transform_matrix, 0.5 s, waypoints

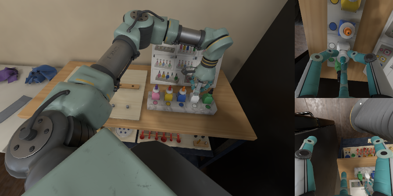R 335 -255 1122, 0 0 -100, 0 100 0, 142, tips 0 -82 147, 71 41 147, -71 41 147. L 568 143 976, 0 0 -100, 28 96 0, 27, tips 0 19 146, 19 -12 146, -20 -11 146. Base. Head 41 49. Camera 84 50 1403, 50 43 -75, 65 -76 0
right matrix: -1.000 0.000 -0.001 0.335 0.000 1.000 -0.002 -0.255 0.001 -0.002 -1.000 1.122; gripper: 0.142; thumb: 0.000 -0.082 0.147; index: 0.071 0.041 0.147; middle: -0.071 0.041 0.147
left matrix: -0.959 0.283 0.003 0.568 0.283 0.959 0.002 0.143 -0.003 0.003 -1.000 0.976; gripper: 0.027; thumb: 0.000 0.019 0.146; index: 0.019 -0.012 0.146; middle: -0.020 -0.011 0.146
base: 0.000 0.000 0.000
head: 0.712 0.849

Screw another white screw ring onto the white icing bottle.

right matrix: -1.000 -0.009 -0.002 0.335 -0.009 1.000 -0.002 -0.255 0.002 -0.002 -1.000 1.122
left matrix: -0.032 0.999 0.001 0.571 0.999 0.032 -0.001 0.140 -0.001 0.001 -1.000 0.973; gripper: 0.012; thumb: 0.000 0.008 0.141; index: 0.006 -0.002 0.139; middle: -0.006 -0.003 0.139
base: 0.000 0.000 -0.001
head: 0.710 0.849
